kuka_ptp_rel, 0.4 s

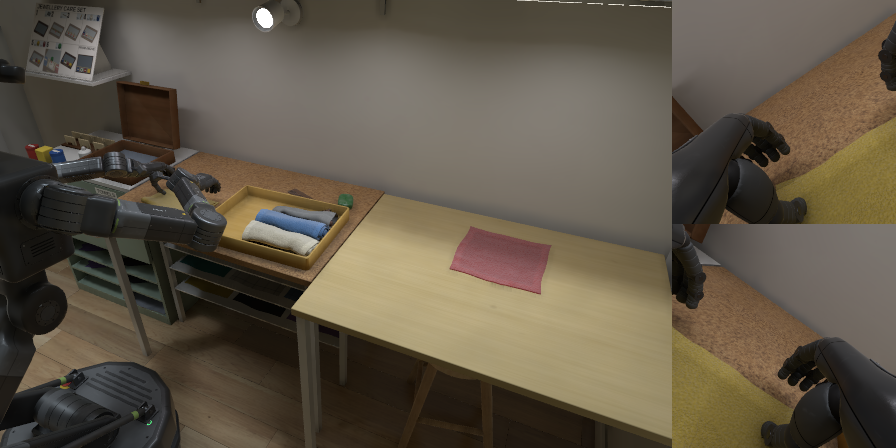R joints 63 32 -69 93 18 -53 64, 635 -83 786, 31 17 -93, 94 11 33, 50, tips 15 14 124, 21 79 125, 4 80 126, -12 80 122, -28 82 109. L joints 62 31 -66 91 18 -52 61, 647 90 786, 32 -17 -93, -94 10 -34, 51, tips 15 -14 124, 21 -80 125, 4 -80 125, -12 -80 121, -28 -82 109. Torso joints 208. Base. Camera -507 -1132 1602, 77 35 -54, 41 -91 -1

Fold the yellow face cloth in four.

R: PTP_REL {A1 4.06, A2 0.04, A3 0.38, A4 0.90, A5 11.44, A6 -6.50, A7 -4.07}
L: PTP_REL {A1 4.17, A2 0.28, A3 0.31, A4 0.62, A5 11.97, A6 -6.77, A7 -4.45}
L: GRIP(50.3)
